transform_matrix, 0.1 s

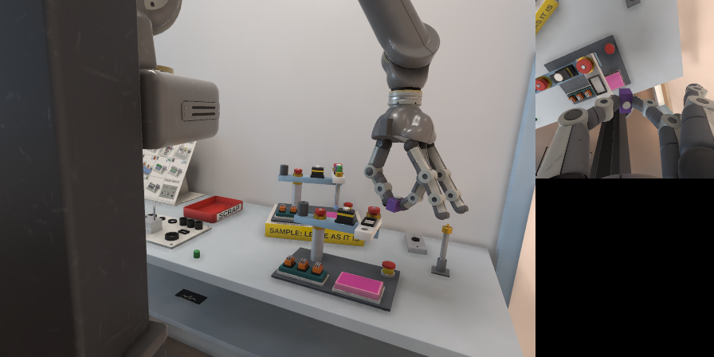R 343 -396 218, -6 -3 -100, -60 -79 6, 13, tips 0 -18 174, 30 107 171, 0 19 178, -30 101 174. Base. Camera -338 -290 385, 95 22 -21, 23 -97 4
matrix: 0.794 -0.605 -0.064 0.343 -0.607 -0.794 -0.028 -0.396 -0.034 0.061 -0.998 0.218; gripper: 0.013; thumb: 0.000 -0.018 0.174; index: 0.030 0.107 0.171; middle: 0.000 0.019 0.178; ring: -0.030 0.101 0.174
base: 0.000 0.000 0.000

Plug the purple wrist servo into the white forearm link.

matrix: 0.633 -0.771 -0.068 0.319 -0.774 -0.633 -0.030 -0.424 -0.020 0.072 -0.997 0.197; gripper: 0.000; thumb: 0.000 0.000 0.166; index: 0.030 0.108 0.171; middle: 0.000 -0.013 0.163; ring: -0.030 0.100 0.174
